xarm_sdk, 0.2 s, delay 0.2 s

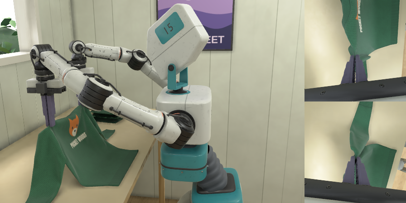R 524 -66 1033, -1 -1 -100, -100 5 1, 5. L 525 226 1034, 0 0 -100, -100 -3 0, 4. Base. Camera -41 1192 1379, 18 -95 -25, -98 -18 -2
right.set_servo_cartesian([524.4, -65.5, 1032.9, 179.7, -0.3, -92.8])
right.set_gripper_position(32)
left.set_servo_cartesian([525.5, 226.0, 1033.8, 180.0, 0.1, -88.5])
left.set_gripper_position(24)
base.move(0.0, 0.0, 0.0)

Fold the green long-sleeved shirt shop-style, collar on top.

right.set_servo_cartesian([524.3, -65.6, 1034.5, 179.6, -0.4, -92.9])
right.set_gripper_position(42)
left.set_servo_cartesian([525.4, 226.7, 1035.1, 179.8, 0.2, -88.5])
left.set_gripper_position(5)
base.move(-0.1, 0.0, 0.0)
